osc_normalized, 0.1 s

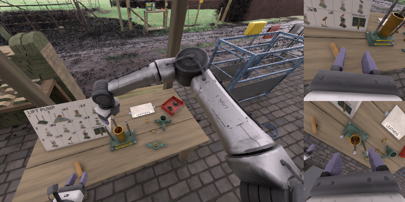R 589 -102 1073, 14 5 -99, 36 -93 0, 70. L 513 164 883, 76 -53 -37, -57 -82 0, 43. Base. Camera 219 -53 1521, 50 -45 -74, -66 -75 0

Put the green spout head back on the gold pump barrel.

[-0.054, -0.098, -0.001, 0.016, -0.051, -0.091, -0.49, 0.000, 0.000, 0.000, 0.000, 0.000, 0.000, 0.08, 0.000, 0.000, 0.000]
